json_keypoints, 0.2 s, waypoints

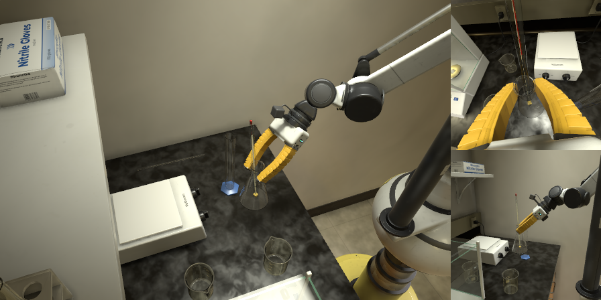R 179 527 1146, -20 70 -68, 96 27 0, 32. Camera -352 789 1860, 65 -22 -73, -33 -94 0
{"arm": {"points": [202.9, 442.1, 1228.1, 153.9, 519.6, 1146.4, 204.1, 533.8, 1146.4]}}

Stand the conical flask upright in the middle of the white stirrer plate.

{"arm": {"points": [215.8, 482.9, 1230.2, 171.2, 561.5, 1148.4, 212.4, 573.2, 1148.5]}}
